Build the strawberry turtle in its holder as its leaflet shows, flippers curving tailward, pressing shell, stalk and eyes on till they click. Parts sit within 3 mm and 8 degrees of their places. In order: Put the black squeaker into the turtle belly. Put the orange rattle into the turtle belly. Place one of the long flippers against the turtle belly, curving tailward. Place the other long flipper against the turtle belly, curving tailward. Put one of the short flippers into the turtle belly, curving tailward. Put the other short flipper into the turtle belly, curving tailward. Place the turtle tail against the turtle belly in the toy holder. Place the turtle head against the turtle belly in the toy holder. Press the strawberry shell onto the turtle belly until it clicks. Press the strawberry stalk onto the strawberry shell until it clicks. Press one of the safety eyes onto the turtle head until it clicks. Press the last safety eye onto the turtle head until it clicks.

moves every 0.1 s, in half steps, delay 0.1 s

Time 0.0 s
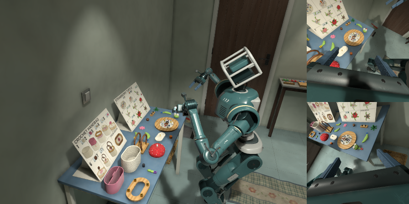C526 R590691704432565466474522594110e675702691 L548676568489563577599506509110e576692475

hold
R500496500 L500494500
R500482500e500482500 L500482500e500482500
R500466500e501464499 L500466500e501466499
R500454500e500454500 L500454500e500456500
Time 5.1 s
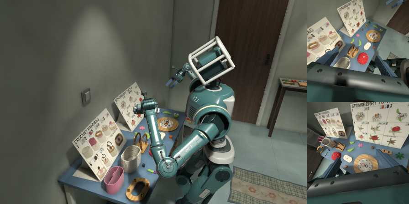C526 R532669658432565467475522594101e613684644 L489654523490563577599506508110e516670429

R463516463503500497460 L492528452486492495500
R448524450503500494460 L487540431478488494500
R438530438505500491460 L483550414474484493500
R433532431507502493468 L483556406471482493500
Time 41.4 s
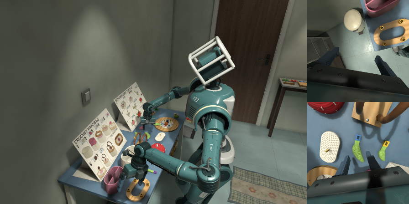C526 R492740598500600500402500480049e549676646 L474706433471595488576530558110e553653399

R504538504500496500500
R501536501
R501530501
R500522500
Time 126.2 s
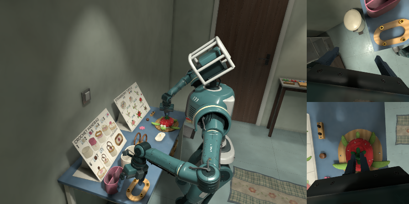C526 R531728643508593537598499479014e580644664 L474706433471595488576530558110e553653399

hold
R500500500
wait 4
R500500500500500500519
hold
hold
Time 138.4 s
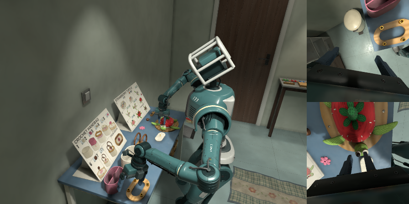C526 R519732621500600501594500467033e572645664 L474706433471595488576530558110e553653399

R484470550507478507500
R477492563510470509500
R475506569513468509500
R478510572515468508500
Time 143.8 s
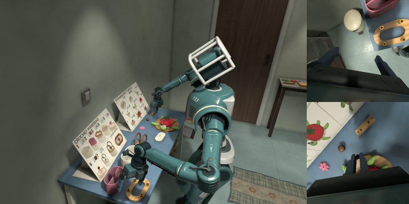C526 R507734661488599511576502565012e578644664 L474706433471595488576530558110e553653399

R538486405501500501500
R541488402496500496500
R541488402491500492500
R541488405490500488500
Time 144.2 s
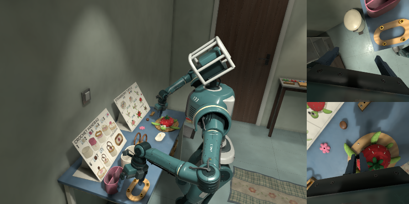C526 R515730641488599511576502565012e583643665 L474706433471595488576530558110e553653399

R538490410488500486500
R534492418488500486500
R531500433490500488500
R522512452493500493500e472500498
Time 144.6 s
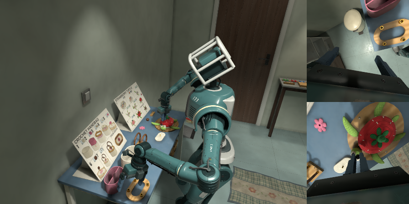C526 R523728623497600503576500565012e580644664 L474706433471595488576530558110e553653399

R513520471496500496500e476500497
R502518489
R501514499
R501506501
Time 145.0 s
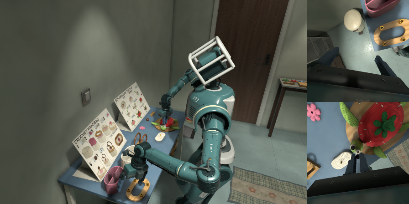C526 R526732617500600501576500565012e576644664 L474706433471595488576530558110e553653399

hold
R500500500
hold
R499502501
R497506503
R497508503
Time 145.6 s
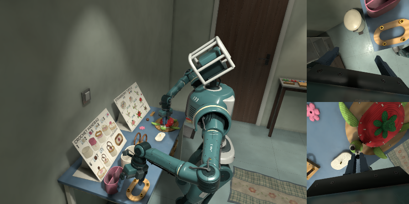C526 R526732618500600500576500565012e575644664 L474706433471595488576530558110e553653399

R499508501
R499508501
R499506501
R500506500
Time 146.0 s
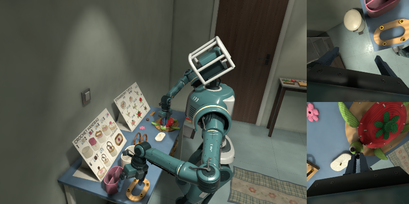C526 R525734618500600500576500565012e575645664 L474706433471595488576530558110e553653399

R501508499
R500510500
R500510500
R500510500
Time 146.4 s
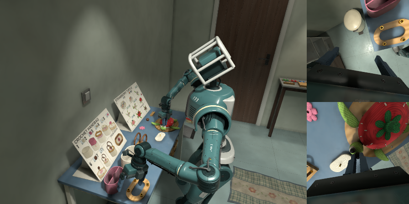C526 R525736618500600501576500565012e574645664 L474706433471595488576530558110e553653399

R500510500
R500514500
R499518501
R499520501
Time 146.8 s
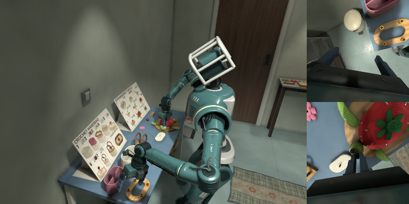C526 R525736618500600501576500565012e573645664 L474706433471595489576530558110e553653399

R499502501
R499500501
hold
hold
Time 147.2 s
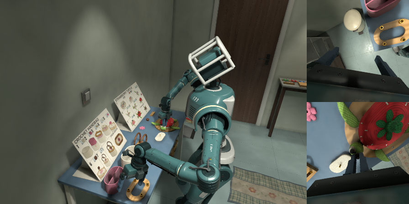C526 R525736618500600500576500565012e573646664 L474707433471595488576530558110e553653399

hold
hold
R500500500500500500538
hold
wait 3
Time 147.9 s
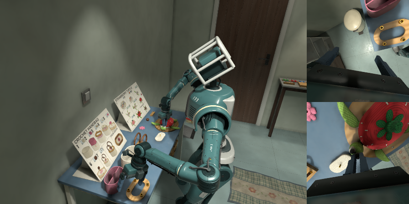C526 R525736618500600500576500565012e573646664 L474706433471595488576530558110e553653399

hold
hold
hold
hold
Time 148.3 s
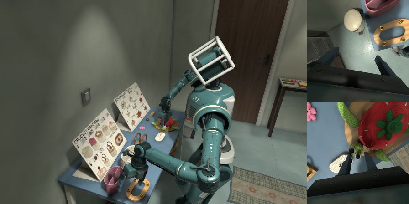C526 R525736618500600500576500565043e573646664 L474706433471595488576530558110e553653399

hold
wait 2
R500496500
R500484500
R500464503
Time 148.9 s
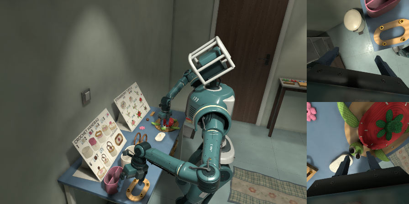C526 R525736618500600500576500565050e574645664 L474706433471595488576530558110e553653399

R502440510501500501500
R507424525504500504500
R513416545509500508500
R518418563513500512500
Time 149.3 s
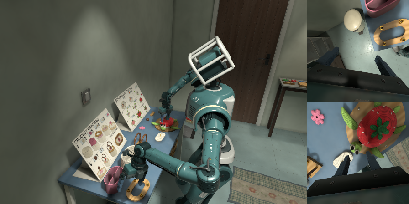C526 R526724621498600502576500565050e581642665 L474706433471595488576530558110e553653399

R520420573516502512500
R520426573516502512500
R519434569515500511500e583500481
R517446559513500509500e567506477
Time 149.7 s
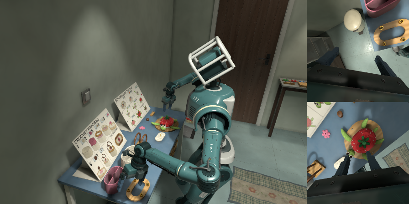C526 R530707635489599513577500564050e602639663 L474706433471595489576530558110e553653399

R514458550510500509500
R510476536507500507500
R504496520
R499508507503500500500
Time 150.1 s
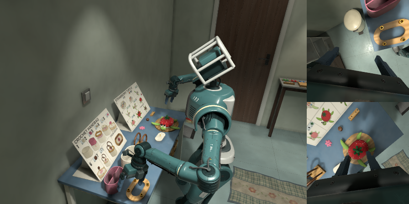C526 R532698645483597519576501564050e614640659 L474706433471595488576530558110e553653399

hold
hold
R503500500
hold
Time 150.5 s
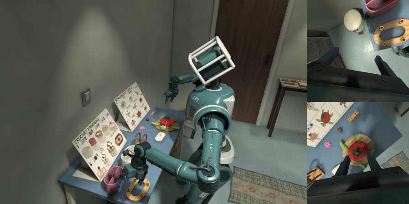C526 R532699646482596521576500564050e614640659 L474706433471595488576530558110e553653399

R500500500
hold
hold
hold
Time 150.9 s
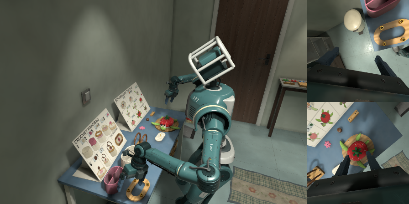C526 R533699646482596521576500564050e614640659 L474706433471595488576530558110e553653399

hold
hold
hold
hold
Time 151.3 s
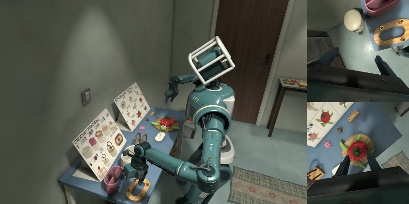C526 R533699646482596521576500564050e614640659 L474706433471595488576530558110e553653399

hold
hold
hold
hold
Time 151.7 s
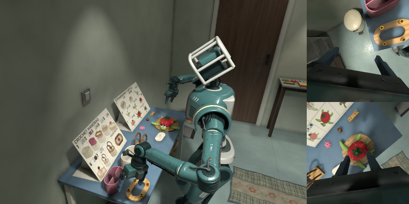C526 R533699646482596521576500564050e614640659 L474706433471595488576530558110e553653399

done
